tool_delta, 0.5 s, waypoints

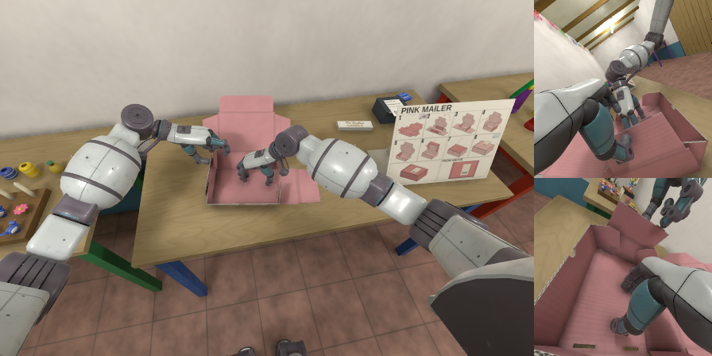R -41 730 520, 0 100 0, -96 0 26, 71, tips 22 13 153, 30 105 154, 6 103 154. L -172 596 515, 43 90 4, -90 43 -8, 35, tips 23 -20 140, 23 -97 141, 9 -54 93. Base. Head -9 54. Camera 1532, 0 81 59, 100 0 0

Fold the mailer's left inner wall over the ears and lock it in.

R501497516500500500501t500499500i500498501m500500500 L492574452478499499501t500501500i500501500m500500499 B500500500
